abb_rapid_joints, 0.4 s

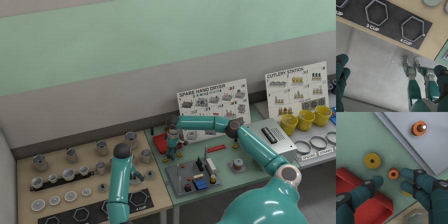R joints 123 32 -92 52 108 -85 -75, 633 -44 902, -1 1 -100, -49 87 1, 25, tips 0 -22 146, 12 21 146, -12 21 146. L joints 125 86 -70 94 -70 110 -50, 484 328 1085, 0 0 -100, 0 -100 0, 126, tips 0 75 145, 12 -74 147, -12 -74 147. Torso joints 394. Base. Camera -331 736 2346, 58 -45 -68, -62 -78 -1
T_ROB_R: MoveAbsJ [123.4,32.0,-91.9,51.6,108.5,-85.0,-75.2], vmax, fine, tool0;
T_ROB_R: g_MoveTo 25.5;
T_ROB_R: Set_thumb [0.0,-21.8,145.7];
T_ROB_R: Set_index [11.5,20.8,146.5];
T_ROB_R: Set_middle [-11.5,20.7,146.4];
T_ROB_L: MoveAbsJ [124.7,86.3,-70.0,94.1,-69.7,109.8,-49.7], vmax, fine, tool0;
T_ROB_L: g_MoveTo 126.1;
T_ROB_L: Set_thumb [0.0,75.1,145.4];
T_ROB_L: Set_index [11.5,-74.0,146.6];
T_ROB_L: Set_middle [-11.5,-74.0,146.6];
Set_torso [394.3];
Set_base [0.0,0.0,0.0];

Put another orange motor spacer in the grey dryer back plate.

T_ROB_R: MoveAbsJ [121.4,31.2,-92.1,51.7,107.0,-83.2,-74.9], vmax, fine, tool0;
T_ROB_R: g_MoveTo 16.2;
T_ROB_R: Set_thumb [0.0,-17.4,144.2];
T_ROB_R: Set_index [11.5,17.2,145.7];
T_ROB_R: Set_middle [-11.5,17.1,145.7];
